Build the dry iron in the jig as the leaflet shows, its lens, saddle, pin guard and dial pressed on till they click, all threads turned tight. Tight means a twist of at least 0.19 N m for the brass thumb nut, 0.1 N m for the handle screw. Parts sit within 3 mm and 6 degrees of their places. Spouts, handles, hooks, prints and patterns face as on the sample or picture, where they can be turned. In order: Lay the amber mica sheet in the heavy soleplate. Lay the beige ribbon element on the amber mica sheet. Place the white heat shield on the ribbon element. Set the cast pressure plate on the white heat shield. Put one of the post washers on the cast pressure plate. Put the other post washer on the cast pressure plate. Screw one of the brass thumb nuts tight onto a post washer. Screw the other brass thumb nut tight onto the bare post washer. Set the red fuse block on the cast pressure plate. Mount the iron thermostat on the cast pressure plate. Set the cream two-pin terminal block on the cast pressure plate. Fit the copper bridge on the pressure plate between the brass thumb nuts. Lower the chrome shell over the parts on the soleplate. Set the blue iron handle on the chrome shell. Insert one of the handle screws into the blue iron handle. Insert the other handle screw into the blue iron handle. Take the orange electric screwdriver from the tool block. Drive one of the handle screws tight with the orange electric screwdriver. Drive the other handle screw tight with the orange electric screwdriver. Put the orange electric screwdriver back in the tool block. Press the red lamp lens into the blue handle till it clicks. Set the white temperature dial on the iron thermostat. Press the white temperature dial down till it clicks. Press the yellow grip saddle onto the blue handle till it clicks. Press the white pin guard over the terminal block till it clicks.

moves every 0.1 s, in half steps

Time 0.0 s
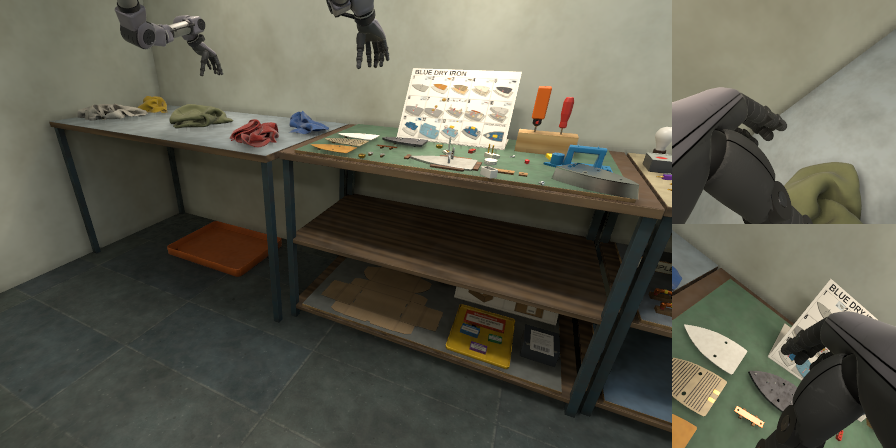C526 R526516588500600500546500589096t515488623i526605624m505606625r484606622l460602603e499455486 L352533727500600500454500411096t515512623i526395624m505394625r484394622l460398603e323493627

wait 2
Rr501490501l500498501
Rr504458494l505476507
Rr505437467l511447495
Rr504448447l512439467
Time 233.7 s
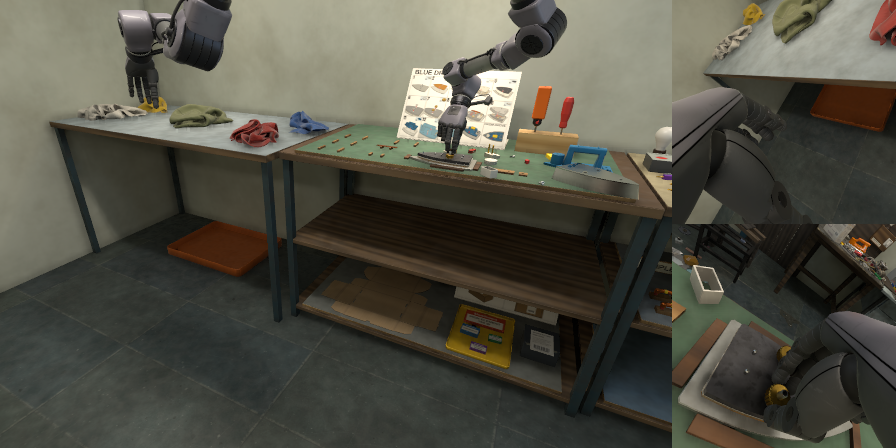C526 R599579557500600500447500415019t515531624i522565625m505564625r489540566l473538559e627494511 L364541542500600500547500412096t515512623i526395624m505394625r484394622l460398603e429501461

R501502498500506500500t501506498i500495499m500496498
R500500500500528500500t501507498r500500497l500500497
R500500500500556500500t501508498i500496499m500496498r500500497
R502500499502582501500t501509497l500500498
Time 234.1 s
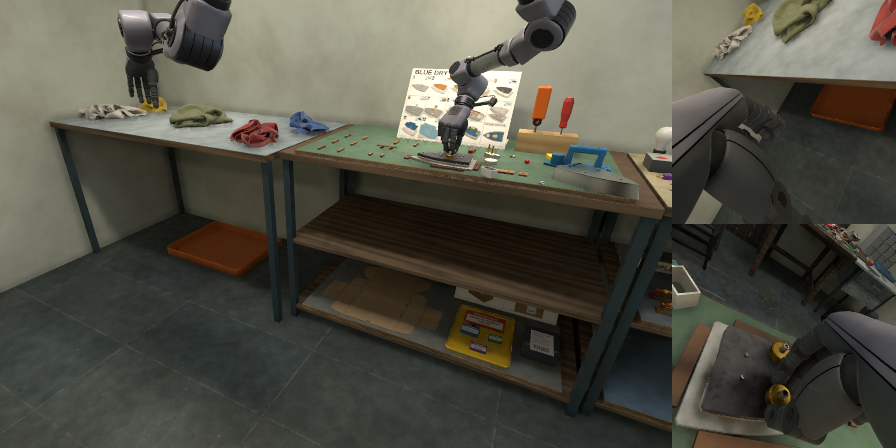C526 R598579556500600500426500433018t515531624i522564625m505563625r489540562l473538556e632490510 L364541542500600500547500412096t515512623i526395624m505394625r484394622l460398603e429501461

R500500500502598501500t501511497i500495499m500495498r500500497l500500498
R500500500500604500500t501512496i500494498m500494498r500500497l500500498
R500500500500608500500t502513497i499493498m500493498l500501498
R500500500502606501500r500501497l500501498
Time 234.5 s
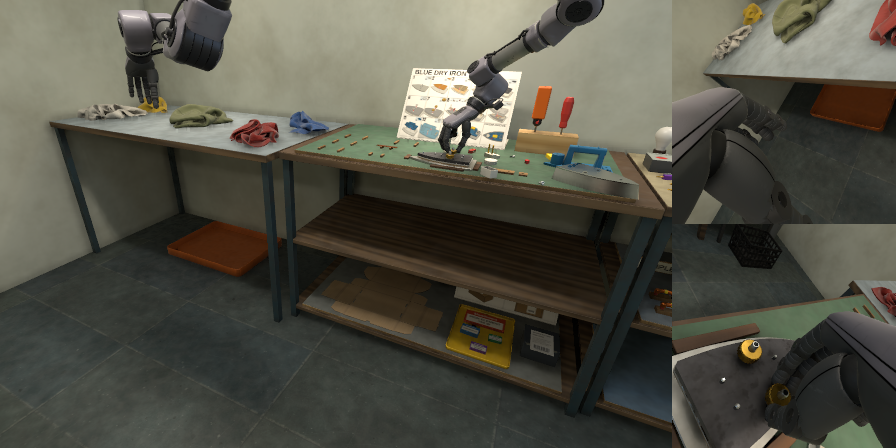C526 R598579556501600499400501502017t515532624i522564625m505563625r489540558l473538553e644476506 L364541542500600500547500412096t515512623i526395624m505394625r484394622l460398603e429501461

R502502501502600501500l500501498
R502502501502588501500l500501498
R500500500502576501500t501512496r500501499
R499500502502568501500
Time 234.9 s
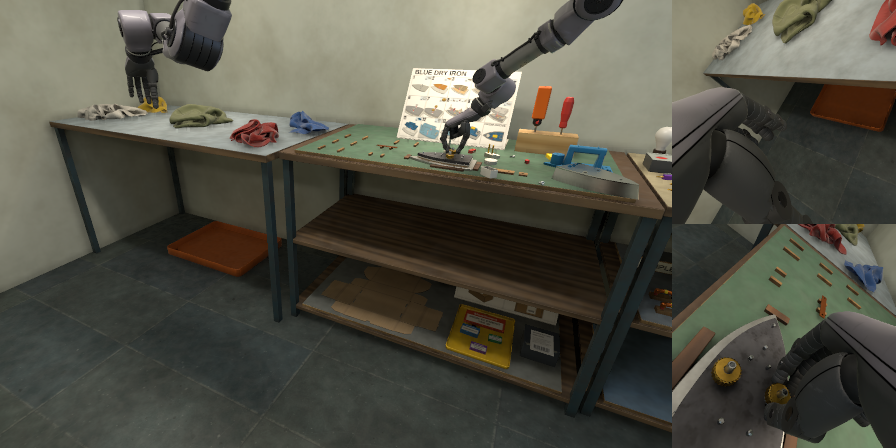C526 R598579556500600499419501558017t516532624i522565625m505563625r488542556l472539551e646474493 L364541542500600500547500412096t515512623i526395624m505394625r484394622l460398603e429501461

R499500502502570499500
R499500502502568499500
R499500502502568499500t500509497i500494498m500496498r500501500l500501499
R499500502502570499500
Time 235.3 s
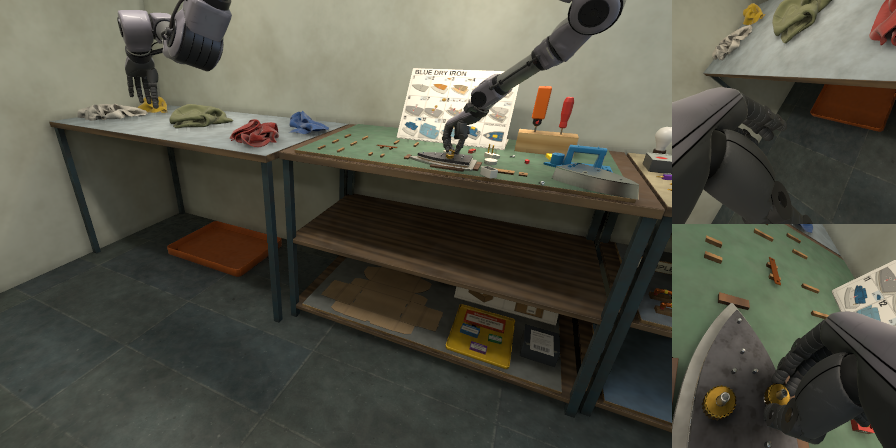C526 R598579556500600499456501590017t516531624i522564625m505562625r488543556l472540551e637482476 L364541542500600500547500412096t515512623i526395624m505394625r484394622l460398603e429501461

R499500502502576499500t499508498i500495499m500497499
R501500502502584501500
R501500502502592501500t500510497m500496499
R501500502501600498500t501512496i500494498m500495498
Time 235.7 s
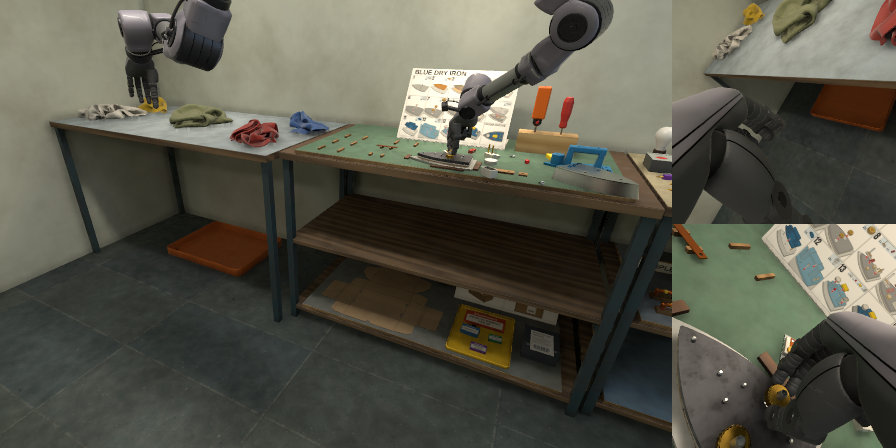C526 R598579556499600500518500598018t514530624i522564625m505562625r488543556l472540550e625490467 L364541542500600500547500412096t515512623i526395624m505394625r484394622l460398603e429501461

R501500502501606498500t502514496
R501500502501606498500
R501500502501606498500
R501500504500608500500
